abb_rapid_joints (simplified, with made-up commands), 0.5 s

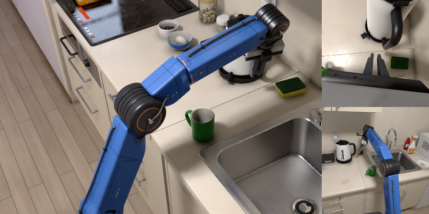R joints -3 22 60 19 93 -72, 1022 60 114, 6 32 -94, 97 -23 -1, 14. Camera 163 -1065 1189, 30 69 -66, 89 -46 -8
MoveAbsJ [-3.3,22.0,60.3,18.6,92.5,-71.7], v10, fine, tool0;
g_MoveTo 13.9;

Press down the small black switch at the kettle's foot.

MoveAbsJ [-13.1,15.0,73.4,10.1,79.6,-39.4], v200, fine, tool0;
g_MoveTo 0.0;
